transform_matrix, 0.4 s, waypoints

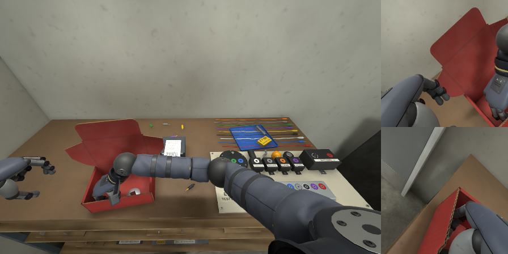R 480 160 841, 0 0 -100, 25 97 0, 22, tips 15 28 124, 24 65 125, 6 65 125, -10 42 56, -22 42 51. L 481 274 1052, 23 -11 -97, -88 41 -26, 44, tips 15 -17 124, 23 -76 125, 6 -77 126, -10 -40 67, -22 -39 59. Base. Head -22 40. Camera 129 -32 1428, 71 -29 -64, -38 -93 0
right matrix: -0.968 0.249 -0.002 0.480 0.249 0.968 0.000 0.160 0.002 0.000 -1.000 0.841; gripper: 0.022; thumb: 0.015 0.028 0.124; index: 0.024 0.065 0.125; middle: 0.006 0.065 0.125; ring: -0.010 0.042 0.056; little: -0.022 0.042 0.051
left matrix: -0.422 -0.876 0.234 0.481 -0.907 0.407 -0.110 0.274 0.001 -0.258 -0.966 1.052; gripper: 0.044; thumb: 0.015 -0.017 0.124; index: 0.023 -0.076 0.125; middle: 0.006 -0.077 0.126; ring: -0.010 -0.040 0.067; little: -0.022 -0.039 0.059
base: 0.000 0.000 0.000
head: -0.385 0.698

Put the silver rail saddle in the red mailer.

right matrix: -0.968 0.250 0.000 0.481 0.250 0.968 0.001 0.160 0.000 0.001 -1.000 0.841; gripper: 0.027; thumb: 0.015 0.025 0.124; index: 0.024 0.068 0.125; middle: 0.007 0.068 0.125
left matrix: -0.422 -0.876 0.234 0.481 -0.907 0.408 -0.109 0.274 0.001 -0.258 -0.966 1.052; index: 0.023 -0.077 0.125; ring: -0.010 -0.040 0.066; little: -0.021 -0.039 0.059
